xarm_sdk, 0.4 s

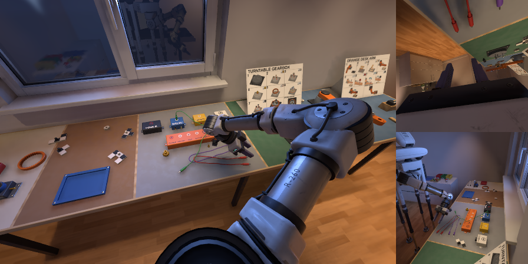R 719 -135 875, 11 -76 -64, 99 15 0, 44. Base. Head 10 44. Camera 251 14 1410, 71 12 -69, 17 -98 0
arm.set_servo_cartesian([719.5, -135.3, 875.3, 179.9, 50.1, 98.4])
arm.set_gripper_position(336)
base.move(0.0, 0.0, 0.0)
head.move(9.9, 44.0)

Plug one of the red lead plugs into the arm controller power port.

arm.set_servo_cartesian([720.3, -135.0, 853.7, 179.9, 50.1, 98.4])
head.move(10.1, 44.0)
